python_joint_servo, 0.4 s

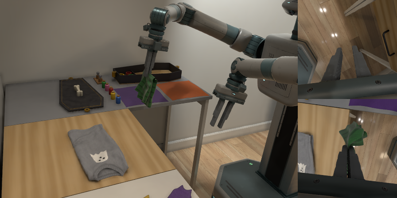R joints 114 29 -104 80 -77 85 -42, 726 -193 986, 17 0 -99, -99 -1 -17, 3. L joints 108 28 -108 130 -101 76 -1, 512 87 838, 29 0 -96, 93 -25 29, 26. Torso joints 555. Base. Camera 1216 924 1423, -38 -83 -42, -92 39 6
right.servo_j([1.989, 0.514, -1.817, 1.391, -1.341, 1.486, -0.740])
right.gripper.move(0.003)
left.servo_j([1.886, 0.484, -1.883, 2.267, -1.763, 1.328, -0.014])
left.gripper.move(0.026)
torso.move(0.555)
base.move(0.000, 0.000, 0.000)

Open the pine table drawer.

right.servo_j([1.989, 0.515, -1.817, 1.392, -1.341, 1.486, -0.738])
right.gripper.move(0.000)
left.servo_j([1.778, 0.341, -1.933, 2.111, -2.050, 1.339, 0.199])
